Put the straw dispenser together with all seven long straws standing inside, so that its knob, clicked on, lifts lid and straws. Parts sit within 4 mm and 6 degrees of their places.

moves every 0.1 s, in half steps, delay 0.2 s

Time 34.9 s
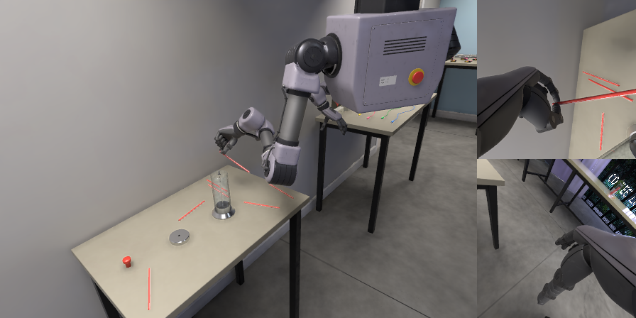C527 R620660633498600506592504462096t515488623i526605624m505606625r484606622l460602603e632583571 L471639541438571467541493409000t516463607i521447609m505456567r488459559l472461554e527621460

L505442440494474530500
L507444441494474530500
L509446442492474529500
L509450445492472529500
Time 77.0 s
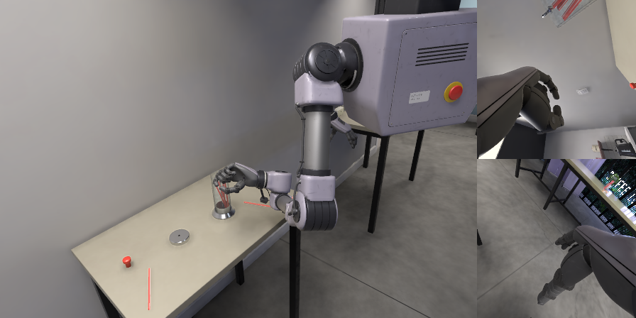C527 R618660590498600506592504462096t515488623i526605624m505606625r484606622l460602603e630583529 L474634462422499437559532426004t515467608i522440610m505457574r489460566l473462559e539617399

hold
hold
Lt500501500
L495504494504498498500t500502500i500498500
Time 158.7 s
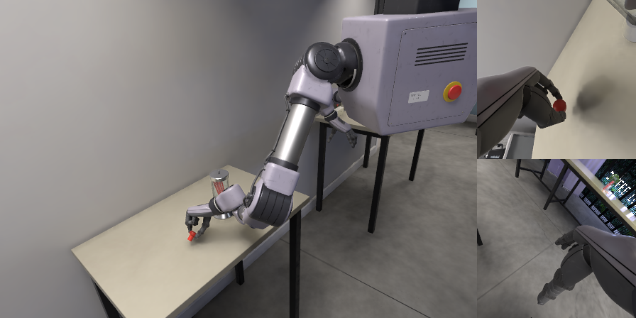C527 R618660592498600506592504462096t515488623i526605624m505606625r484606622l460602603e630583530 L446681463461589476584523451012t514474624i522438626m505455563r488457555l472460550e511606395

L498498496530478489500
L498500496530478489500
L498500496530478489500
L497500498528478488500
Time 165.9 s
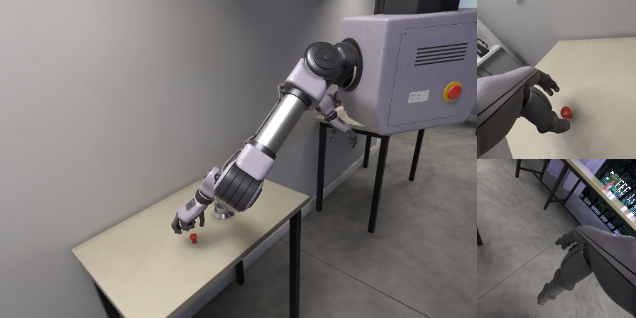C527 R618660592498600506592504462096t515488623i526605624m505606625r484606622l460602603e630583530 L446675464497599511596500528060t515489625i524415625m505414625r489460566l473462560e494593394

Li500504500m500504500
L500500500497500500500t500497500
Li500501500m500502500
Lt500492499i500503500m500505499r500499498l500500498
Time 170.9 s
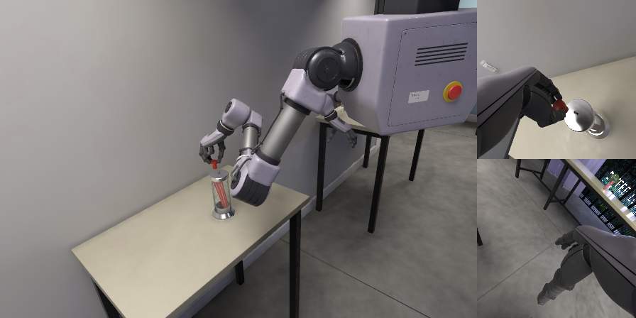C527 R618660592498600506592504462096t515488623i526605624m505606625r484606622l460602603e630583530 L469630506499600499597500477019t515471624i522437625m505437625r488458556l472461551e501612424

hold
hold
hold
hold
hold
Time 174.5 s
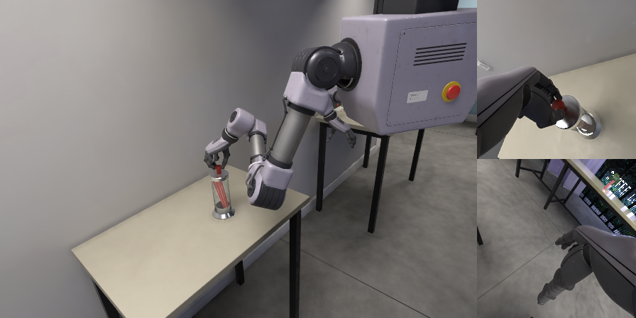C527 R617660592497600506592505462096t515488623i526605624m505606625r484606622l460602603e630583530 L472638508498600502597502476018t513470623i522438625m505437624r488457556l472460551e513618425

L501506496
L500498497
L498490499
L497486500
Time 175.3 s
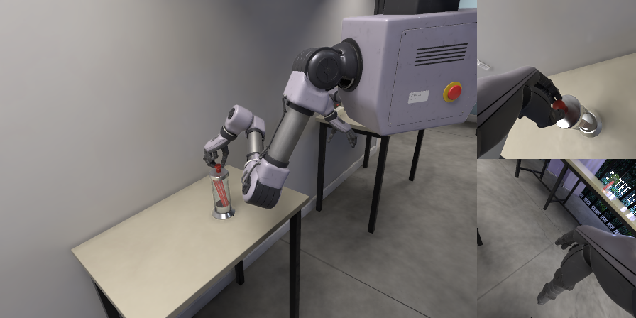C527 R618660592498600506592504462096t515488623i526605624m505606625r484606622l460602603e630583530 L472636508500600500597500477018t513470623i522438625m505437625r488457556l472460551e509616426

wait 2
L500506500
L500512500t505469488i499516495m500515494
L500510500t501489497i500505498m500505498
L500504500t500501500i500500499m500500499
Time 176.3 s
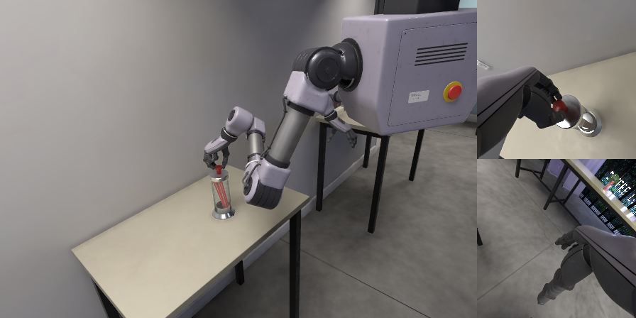C527 R618660592498600506592504462096t515488623i526605624m505606625r484606622l460602603e630583530 L472637508500600500597500477022t513473624i522436625m505435625r488457556l472460551e510617425

Lt501506500i501493500m500493500r500501503l500501502
L500498500t501509500i501489500m500489500r500501505l501502505
L500490500t501511500i501488500m500489500r500501505l501502506
L497480500t501511500i501489500m500489500r500501505l500501505
L493462503t501510501i501490500m500490500r500501504l500501503
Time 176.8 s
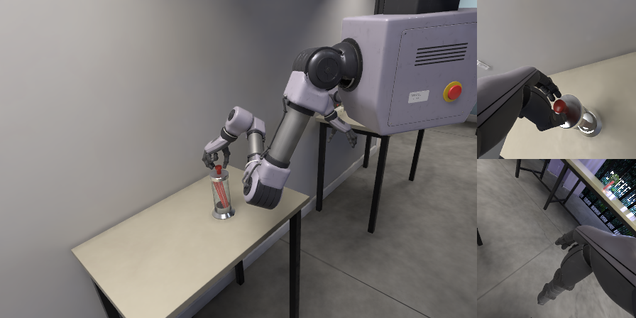C527 R618660592498600506592504462096t515488623i526605624m505606625r484606622l460602603e630583530 L472637508500600500597500477041t514481624i523425625m505425625r488458560l473462556e509616426

L488448504m500494500r500502504l500500502
L477442506i500497500
L468444507l500500501
L471456507r500500501
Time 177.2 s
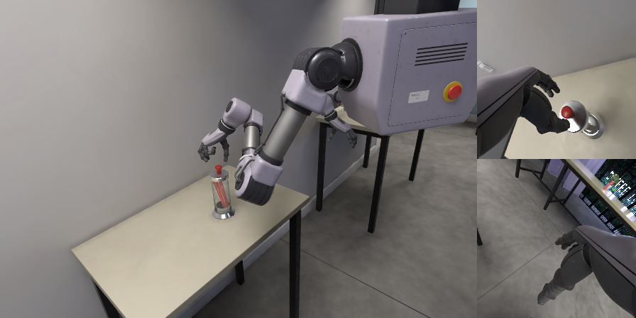C527 R618660592498600506592504462096t515488623i526605624m505606625r484606622l460602603e630583530 L470628508500600500597500477060t515491624i524416625m505416625r489460565l473462559e504614427

L480474503
L492488501
hold
hold
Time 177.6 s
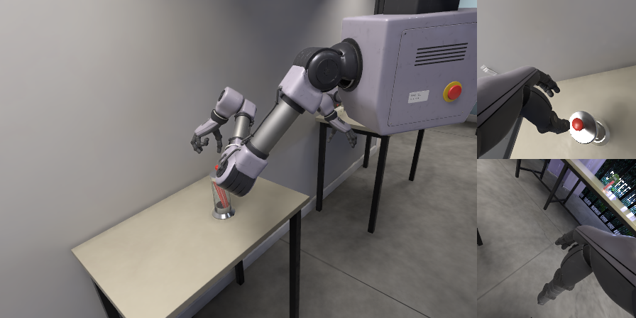C527 R618660592498600506592504462096t515488623i526605624m505606625r484606622l460602603e630583530 L464620509500600500597500477060t515491625i524416625m505416625r489460566l473462559e492605428

hold
hold
hold
hold
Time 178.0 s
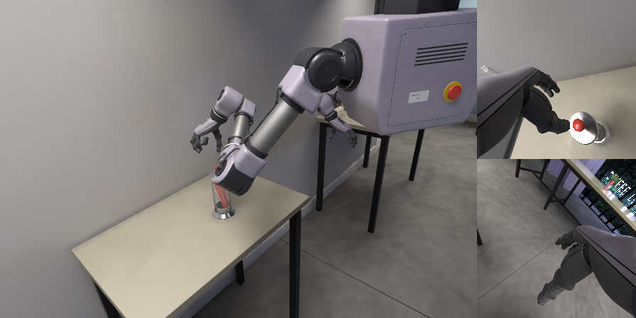C527 R618660592498600506592504462096t515488623i526605624m505606625r484606622l460602603e630583530 L464620509500600500597500477060t515491625i524416625m505416625r489460566l473462559e491605428

hold
hold
hold
hold
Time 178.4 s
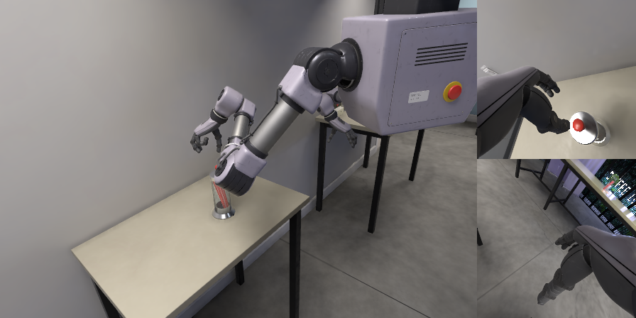C527 R618660592498600506592504462096t515488623i526605624m505606625r484606622l460602603e630583530 L464620509500600500597500477060t515491625i524416625m505416625r489460566l473462559e491605428

done
